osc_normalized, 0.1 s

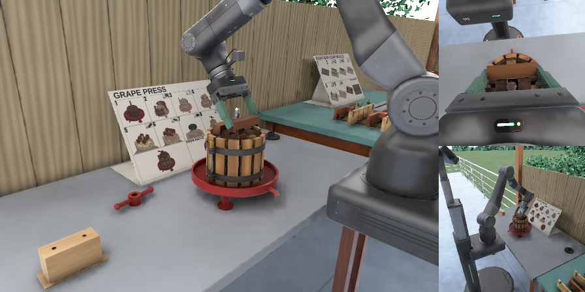R 435 112 218, -59 0 -81, 0 100 0, 97. Base. Camera -105 741 440, 67 -67 -34, -70 -71 2

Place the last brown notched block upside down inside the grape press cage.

[-0.003, 0.000, -0.012, 0.000, 0.000, 0.000, -0.59, 0.000, 0.000, 0.000]
